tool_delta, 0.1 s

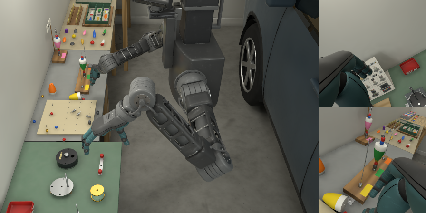R -324 1256 1662, -34 94 -8, -25 -1 97, 13, tips 15 27 125, 15 66 126, 7 43 74, -10 40 66. L -129 837 799, 0 100 0, 99 0 15, 96, tips 15 12 123, 21 -106 124, 4 -106 125, -13 -107 122. Base. Camera 1389, 2 65 76, 100 -4 0

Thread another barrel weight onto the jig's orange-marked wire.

R490458513501504510500t500500500i500500500m499500499r500500500 L500500500500500500500 B500500500
